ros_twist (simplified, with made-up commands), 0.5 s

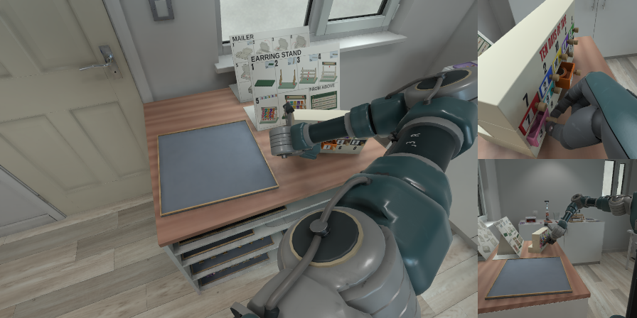R 282 -638 887, 39 -51 -76, -79 -61 0, 0, tips 16 37 124, 16 57 125, 7 45 63, -10 43 56, -22 42 51. Base. Head -50 48. Camera 102 -67 1422, 43 -51 -74, -77 -64 0

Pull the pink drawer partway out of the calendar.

twist: {linear: {x: -0.004, y: 0.006, z: -0.001}, angular: {x: 0.00, y: 0.00, z: 0.00}}
gripper: {position: 0.000}
thumb: {thumb_x: 0.000, thumb_y: 0.000, thumb_z: 0.000}
index: {index_x: 0.000, index_y: 0.000, index_z: 0.000}
middle: {middle_x: 0.000, middle_y: 0.000, middle_z: 0.000}
ring: {ring_x: 0.000, ring_y: 0.000, ring_z: 0.000}
little: {little_x: 0.000, little_y: 0.000, little_z: 0.000}
cmd_vel: {linear: {x: 0.000, y: 0.000}, angular: {z: 0.000}}
head: {pan: 0.00, tilt: 0.00}
